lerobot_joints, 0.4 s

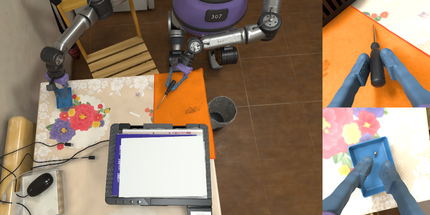R joints 81 67 -66 37 -101 71 -9, 544 -772 61, 41 -17 -90, -39 -92 0, 12. L joints 87 -14 -97 72 40 -51 -113, 538 -263 54, 63 -53 -58, -64 -77 0, 16. Torso joints 57. Camera 1012 -321 1142, -32 0 -95, 7 100 -2
{"right_j1.pos": 80.7, "right_j2.pos": 66.6, "right_j3.pos": -65.7, "right_j4.pos": 37.0, "right_j5.pos": -100.8, "right_j6.pos": 70.6, "right_j7.pos": -8.8, "right_grip.pos": 12, "left_j1.pos": 86.9, "left_j2.pos": -13.8, "left_j3.pos": -97.1, "left_j4.pos": 71.9, "left_j5.pos": 39.8, "left_j6.pos": -50.6, "left_j7.pos": -112.9, "left_grip.pos": 16, "t1.pos": 56.8}

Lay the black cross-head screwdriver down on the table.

{"right_j1.pos": 80.7, "right_j2.pos": 66.6, "right_j3.pos": -65.7, "right_j4.pos": 37.0, "right_j5.pos": -100.8, "right_j6.pos": 70.6, "right_j7.pos": -8.8, "right_grip.pos": 12, "left_j1.pos": 86.0, "left_j2.pos": -14.8, "left_j3.pos": -97.6, "left_j4.pos": 69.4, "left_j5.pos": 46.5, "left_j6.pos": -51.7, "left_j7.pos": -117.7, "left_grip.pos": 0, "t1.pos": 56.7}
